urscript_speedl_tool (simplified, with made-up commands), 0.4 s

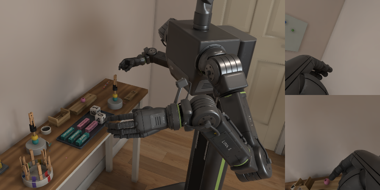R -75 662 1446, -41 34 -85, -90 0 44, 16, tips 13 19 105, 13 60 106, 6 36 62, -8 34 55, -18 33 50. L -30 402 595, -75 37 54, 63 17 76, 81, tips 13 10 103, 18 -89 104, 3 -89 105, -11 -90 102, -24 -88 86. Base. Camera 853, 2 49 87, 100 -5 0

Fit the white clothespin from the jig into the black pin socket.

right: speedl(in_tool([-0.001, -0.002, -0.005, 0.00, 0.00, 0.00]), a=5)
right: rq_move(204)
right: set_thumb([0.000, 0.000, 0.000])
right: set_index([0.000, 0.000, 0.000])
right: set_middle([0.000, 0.000, 0.000])
right: set_ring([0.000, 0.000, 0.000])
right: set_little([0.000, 0.000, 0.000])
left: speedl(in_tool([0.000, 0.000, 0.000, 0.00, 0.00, 0.00]), a=5)
left: rq_move(0)
left: set_thumb([0.000, 0.000, 0.000])
left: set_index([0.000, 0.000, 0.000])
left: set_middle([0.000, 0.000, 0.000])
left: set_ring([0.000, 0.000, 0.000])
left: set_little([0.000, 0.000, 0.000])
set_base([0.000, 0.000, 0.000])
